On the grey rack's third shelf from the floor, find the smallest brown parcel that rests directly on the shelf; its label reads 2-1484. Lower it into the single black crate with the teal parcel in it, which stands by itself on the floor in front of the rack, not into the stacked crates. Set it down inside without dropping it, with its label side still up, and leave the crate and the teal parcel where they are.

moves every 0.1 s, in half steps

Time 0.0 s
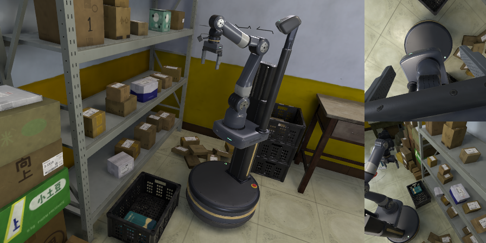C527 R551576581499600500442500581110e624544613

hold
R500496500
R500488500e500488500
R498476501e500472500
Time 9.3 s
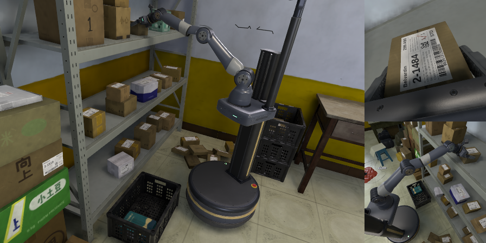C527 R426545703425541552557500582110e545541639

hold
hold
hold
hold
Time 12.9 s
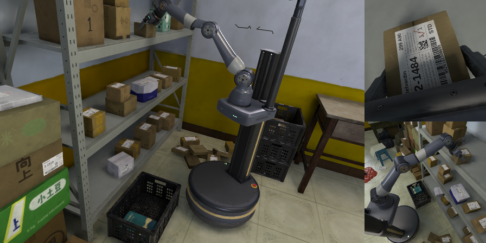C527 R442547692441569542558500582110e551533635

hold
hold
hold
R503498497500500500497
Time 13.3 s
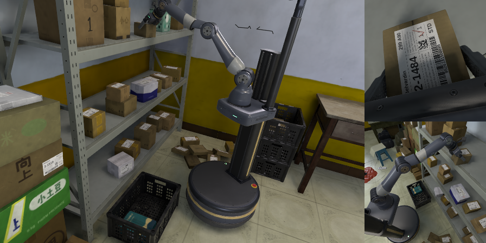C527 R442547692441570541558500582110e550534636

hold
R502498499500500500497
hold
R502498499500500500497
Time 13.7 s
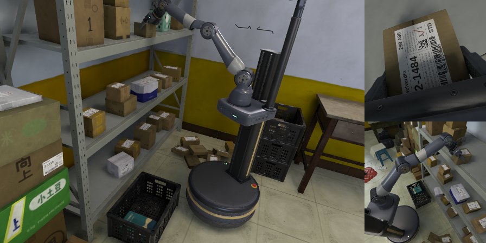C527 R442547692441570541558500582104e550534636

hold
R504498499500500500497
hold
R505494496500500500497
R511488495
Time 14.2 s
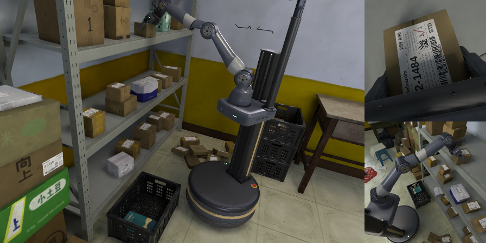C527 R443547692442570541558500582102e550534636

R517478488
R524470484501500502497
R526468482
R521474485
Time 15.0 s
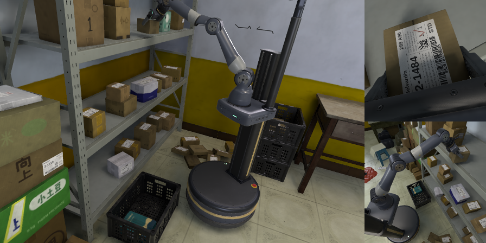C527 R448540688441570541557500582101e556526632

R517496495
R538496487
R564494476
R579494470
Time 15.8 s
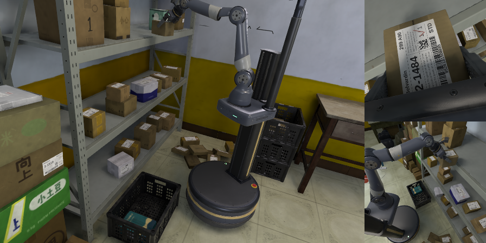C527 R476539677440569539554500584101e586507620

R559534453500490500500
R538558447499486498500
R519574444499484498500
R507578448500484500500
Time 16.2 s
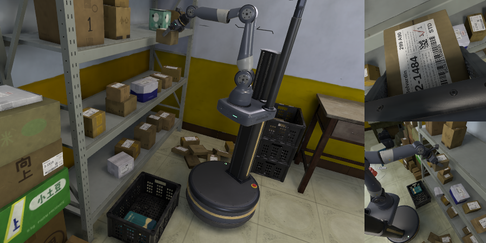C527 R484551667436569534547500588101e598504615

R500580450500484500500
R495580449500484500500
R493580450498484501500
R496580451499486498500
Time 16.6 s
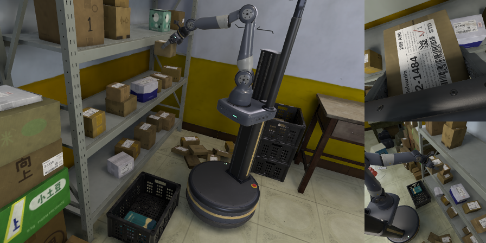C527 R482571655432569525534500594101e598504614

R496580451499488498500
R494580452500488500500
R494580452500490500500
R496582451500490500500
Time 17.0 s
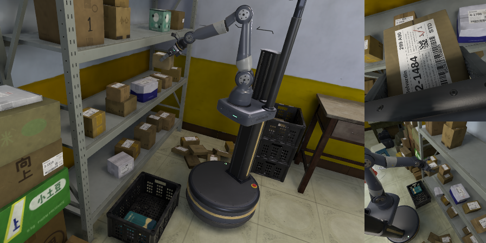C527 R481589644431570519526499596101e592505614

R496580453498490501500
R496580453498490501500
R496578453500490500500
R495582449500488500500
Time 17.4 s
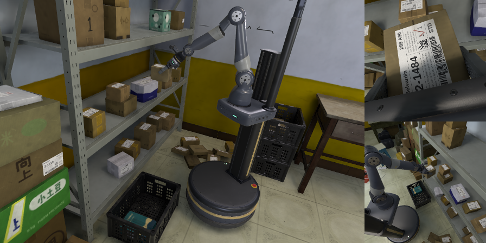C527 R479607634429569514519500598101e582508614

R495582449500488500500
R496580451500490500500
R496578451500490500500
R496580451500490500500
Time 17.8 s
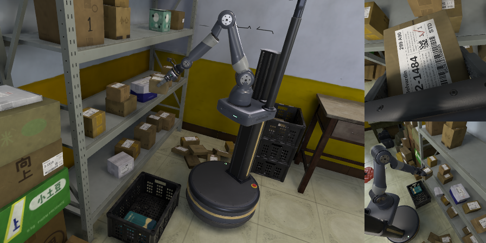C527 R478626623429570508511500599101e568514613

R496580451500490500500
R496580451500490500500
R496580451500490500500
R496578451498490501500
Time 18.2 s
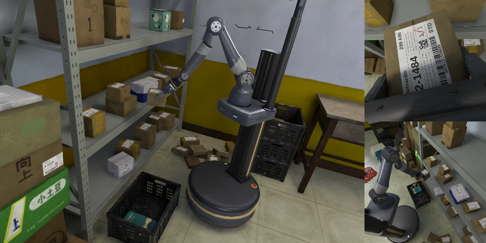C527 R476644612428570503503500600101e554524610

R498580451498488501500
R499578454500490500500
R497578455500490500500
R496578453500490500500
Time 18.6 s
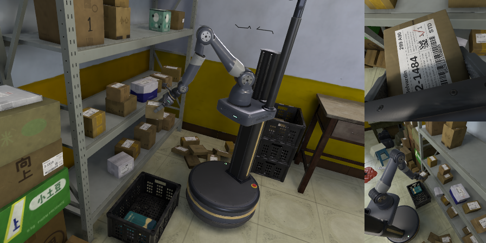C527 R475662602428570497495500600101e541538605

R496580453500490500500
R496580453500490500500
R496578453500490500500
R498576452500490500500
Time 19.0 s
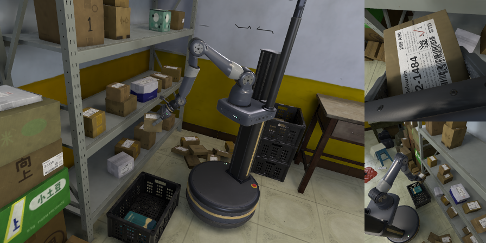C527 R474680591429570492488500599101e531554599

R497576455500490500500
R497574457500490500500
R498556467
R501538477498496501500
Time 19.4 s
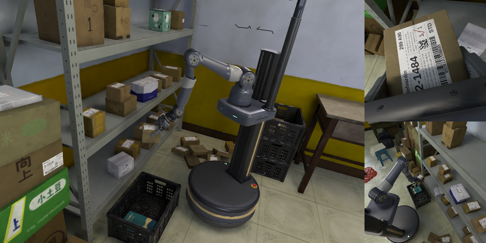C527 R473695582429570488483500598101e526570592

R501516489
hold
hold
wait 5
R501498502
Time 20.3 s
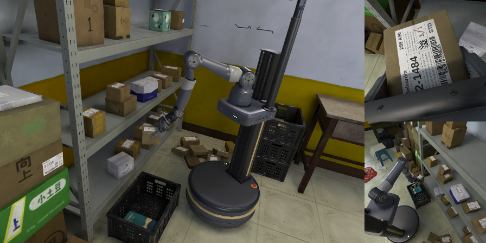C527 R473696582430570487482500598101e526572592

R501504502e500506500
R502510501e500512500
R502516501e500518500
R500522500e500524500
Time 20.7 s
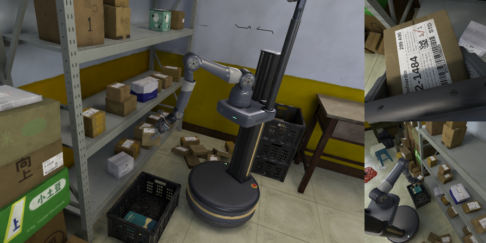C527 R473699582430570487482500598101e526574592

R500530500e500532500
R502534501e500536500
R502540501e500542500
R502546501e499548498
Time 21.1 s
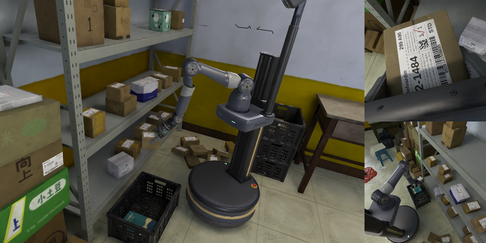C527 R473708582430570487482500598101e526583592

R502550499e498552499
R500538500e499540498
R500532500e500534500
R502530501e500532500
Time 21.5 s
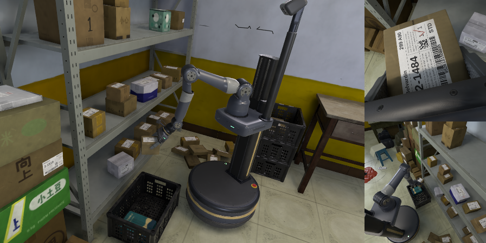C527 R473718582430570487482500598101e525592592

R502528501e500530500
R502528501e500530500
R500528500e502530499
R500536500e500538500
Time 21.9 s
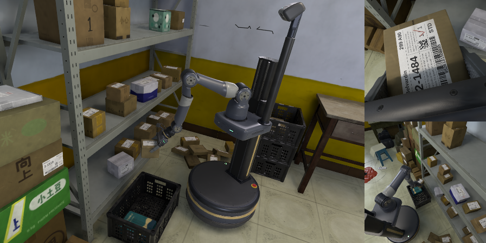C527 R473725582429570487482500598101e525599592

R502534501e500536500
R502532501e500534500
R500532500e500536500
R500534500e500536500
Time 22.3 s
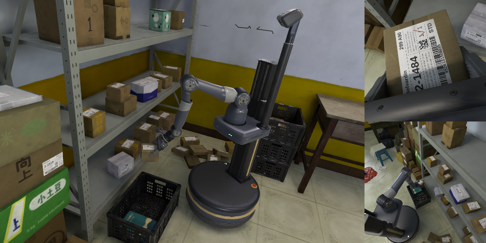C527 R473733582430570487482500598101e525607592

R502532499e502534499
R502536501e502538499
R502542501e500544500
R501540502e500542500
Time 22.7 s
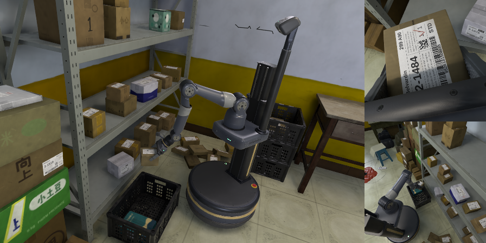C527 R473742582430570487482500598101e525616592

R500540500e500542500
R500538500e500540500
R502538499e500540500
R502536499e500538500
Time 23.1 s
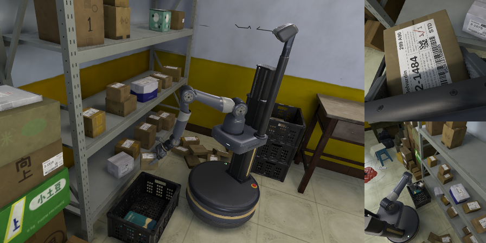C527 R473751582430570487482500598101e525625592

R502536501e500538500
R501536502e500538500
R500536500e500538500
R500536500e500538500
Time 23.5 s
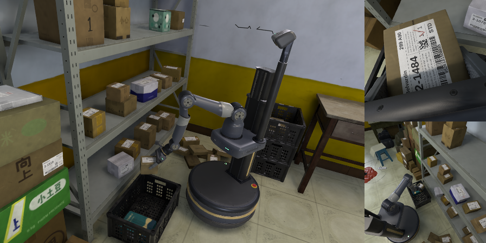C527 R473758582430570487482500598101e525634592

R502534499e500536500
R502534501e500536500
R502534501e500536500
R500532500e500534500
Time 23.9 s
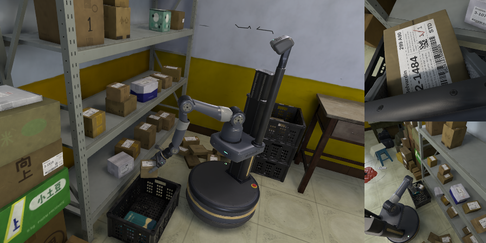C527 R473767582430570487482500598101e525642592

R500532500e500534500
R500532500e500534500
R502532501e500534500
R500530500e502532499
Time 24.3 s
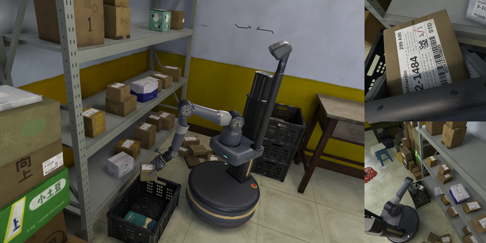C527 R473775582430570487482500598101e525650592

R500536500e500538500
R502536499e500538500
R502536501e500538500
R501536502e500538500
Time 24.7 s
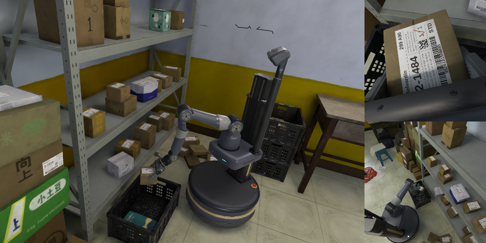C527 R473783582430570487482500598101e525658592

R500534500e500536500
R500532500e500534500
R500530500e500532500
R500530500e500532500
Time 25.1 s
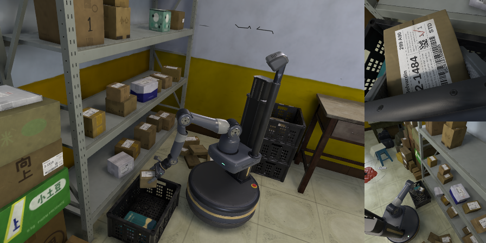C527 R473791582430570487482500598101e525666592

R502528499e502530499
R502522501e504524501
R501516502
R500508500e500510500
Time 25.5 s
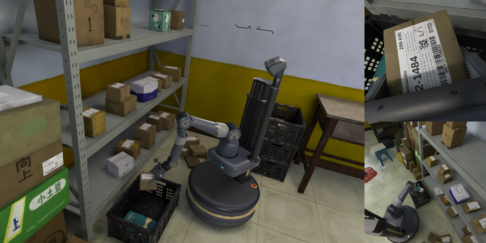C527 R473796582430570487482500598101e526671592

R500502500
hold
hold
hold
R500502500e500506500
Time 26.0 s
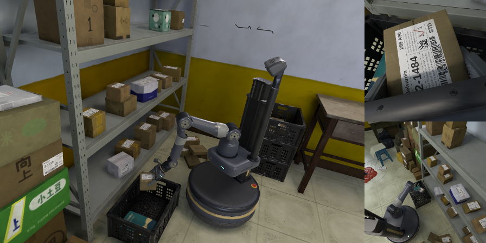C527 R473796582430570487482500598101e526672592

R500514500e500518500
R502532499e500534500
R502544499e499546498
R500548500e498550499
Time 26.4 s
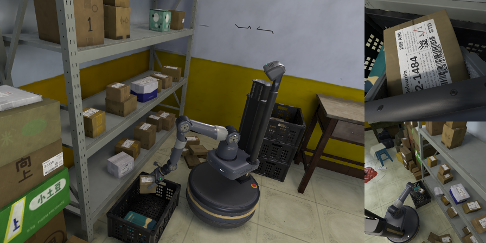C527 R473804582430570487482500598101e526679592

R500542500e498544501
R501536502e500538500
R502534501e500536500
R502532499e500534500
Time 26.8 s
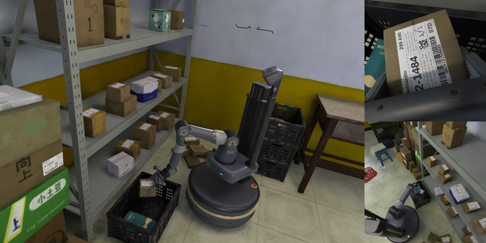C527 R473813582430570487482500598101e525688592

R500526500e502528499
R500514500e504516501
hold
hold
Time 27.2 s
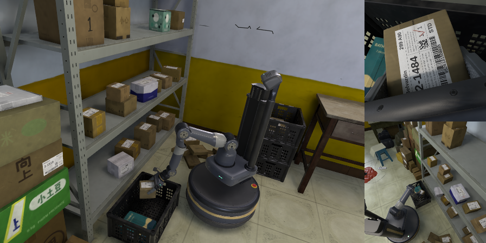C527 R473816582430570487482500598101e526692592

hold
hold
R498510499501498502500
R493524498
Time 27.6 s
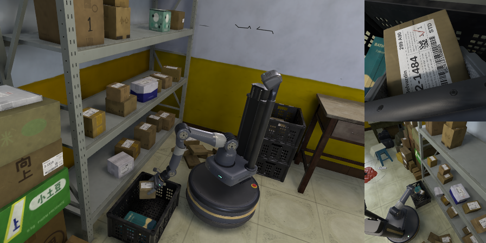C527 R473817582429569486481500598101e526693592

R486542496500496500500
R483556493500494500500
R481568493500492500500
R481576491500492500500
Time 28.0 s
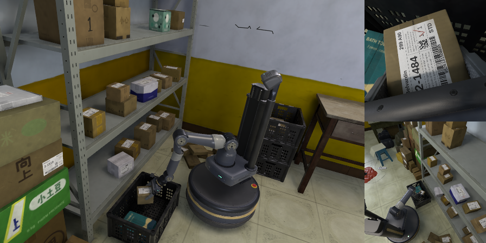C527 R468831580430570483476500597101e523705592

R483576493501494502500
R488578495501494502500
R493576498
R498572501
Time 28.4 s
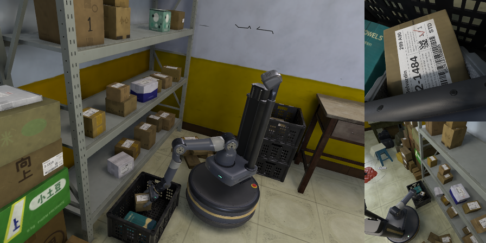C527 R466849579430569481473499596101e524724593

R502558501
R502544501
R500530500
R500522500
